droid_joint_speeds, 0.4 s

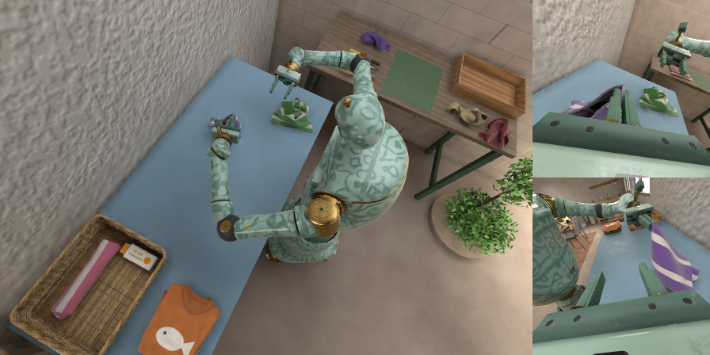R joints 83 78 -82 98 -42 81 -115, 450 -270 253, 0 96 -27, 100 0 -1, 60. L joints 76 32 -72 94 -74 31 -50, 566 -42 237, 23 -95 -23, -97 -25 6, 4. Torso joints 276. Base. Camera 230 575 1148, 9 -43 -90, -90 -43 12

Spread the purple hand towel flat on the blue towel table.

[0.00, 0.00, 0.00, 0.00, 0.00, 0.00, 0.00, 0.45, 0.16, 0.07, 0.16, -0.04, 0.14, 0.65, -0.72, 0.99, 0.000, 0.000, 0.000, 0.000]
